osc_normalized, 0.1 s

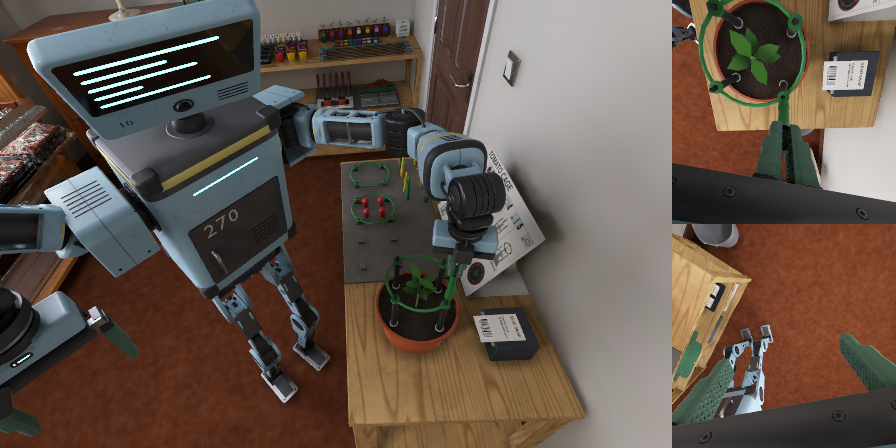R 374 -376 558, 3 0 -100, 0 -100 0, 110. L 570 205 367, 0 0 -100, 86 50 0, 6. Base. Camera 730 -242 973, -53 45 -72, 71 70 -9

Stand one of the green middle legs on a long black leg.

[0.000, 0.000, 0.000, 0.000, 0.000, 0.000, -1.00, 0.000, 0.000, -0.014, 0.000, 0.000, 0.000, 1.00, 0.000, 0.000, 0.000]
